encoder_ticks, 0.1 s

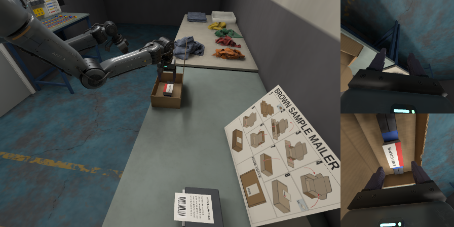R joints 25 -10 -1 73 -8 -91 -40, 597 -111 894, 13 17 -98, -79 61 0, 74. L joints -2 3 -7 112 1 -87 6, 486 215 917, 38 0 -93, 0 100 0, 60. Torso joints 517. Base. Camera 190 -833 1394, 37 62 -69, 86 -51 0
2336,1930,2040,2880,1953,1016,1595,74,2026,2080,1972,3319,2064,1052,2112,60,517,0,0,2048

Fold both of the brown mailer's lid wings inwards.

2337,1929,2039,2882,1953,1011,1597,74,2026,2080,1972,3319,2064,1053,2112,60,517,0,0,2048
